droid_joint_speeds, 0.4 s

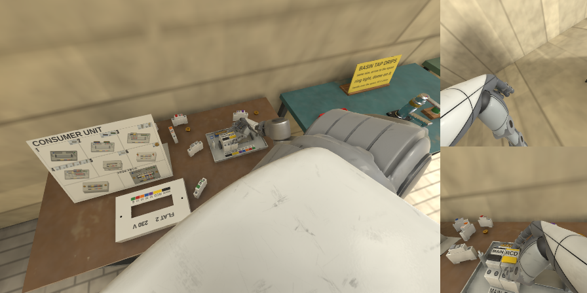R joints -26 58 -22 102 -21 -3 125, 411 -425 72, 31 60 -73, 88 -47 -1, 24, tips 14 23 134, 19 77 136, 7 49 68, -11 46 60. L joints -25 53 74 123 -95 52 -87, 375 540 670, 84 -53 8, -54 -84 7, 104, tips 9 10 133, 25 -112 135, 6 -113 135, -11 -113 131. Torso joints 934. Base. Head -43 58. Camera 98 -45 759, 38 -36 -85, -69 -73 0

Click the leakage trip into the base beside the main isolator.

[-0.02, 0.04, 0.01, 0.06, 0.01, -0.03, 0.02, 0.92, -0.002, 0.000, -0.001, 0.000, 0.000, 0.000, 0.000, 0.000, 0.000, 0.000, 0.000, 0.000, 0.00, 0.00, 0.00, 0.00, 0.01, 0.00, -0.01, 0.00, 0.000, 0.000, 0.000, 0.000, 0.000, 0.000, 0.000, 0.000, 0.000, 0.000, 0.000, 0.000, 0.000, 0.000, 0.000, 0.000, 0.00, 0.00]
